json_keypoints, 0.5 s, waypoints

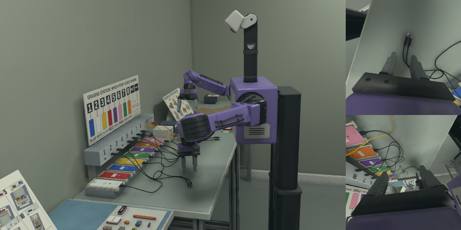R 361 -330 241, 12 56 -82, -98 21 0, 84. L 336 110 68, 0 0 -100, 98 21 0, 40. Base. Camera 261 1574 691, 9 -97 -24, -100 -8 -5
{"right": {"points": [346.9, -397.3, 339.1, 412.1, -340.9, 240.9, 310.6, -319.5, 240.6]}, "left": {"points": [336.0, 110.1, 187.6, 365.0, 116.0, 67.5, 306.5, 103.3, 67.7]}, "base": [0.0, 0.0, 0.000]}

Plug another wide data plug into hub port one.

{"left": {"points": [335.8, 106.4, 172.6, 349.2, 109.2, 52.6, 321.9, 102.9, 52.7]}, "base": [0.1, 0.0, 0.000]}
